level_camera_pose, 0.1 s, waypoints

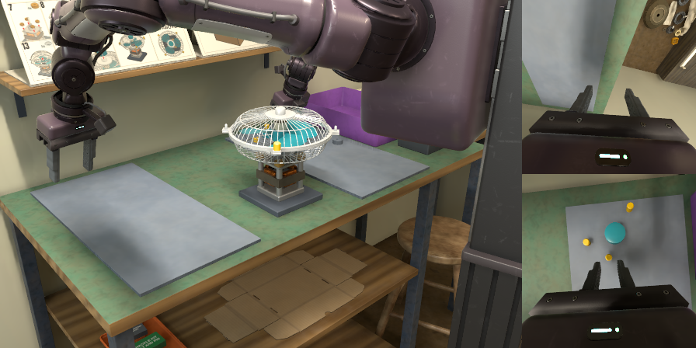R 56 517 1538, -27 91 32, 77 0 64, 30. L -364 391 912, -23 96 19, -65 0 -76, 60. Base. Camera 589, 0 41 91, 100 1 0
R514629634473591532577500564030 L409598478477596519435500424060 B500500500

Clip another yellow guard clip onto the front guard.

R511638637473591532577500564030 L409598478477595519435500424060
